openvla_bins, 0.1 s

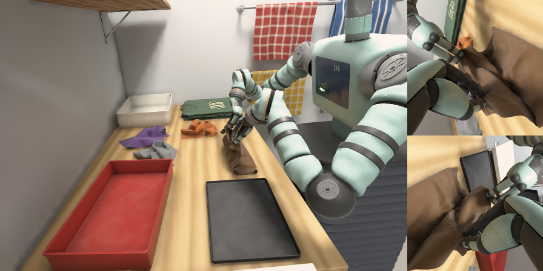R 99 -32 923, -44 84 33, 12 42 -90, 0, tips 12 32 105, 18 40 105, 5 41 106. L 110 21 811, -44 84 33, 13 42 -90, 0, tips 13 -37 103, 19 -45 104, 4 -44 104. Base. Camera 1258, -5 -90 -43

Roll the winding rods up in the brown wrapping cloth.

133 129 129 128 126 132 0 128 128 128 128 128 128 128 128 128 132 128 129 126 126 132 0 128 128 128 128 128 128 128 128 128 128 128 128
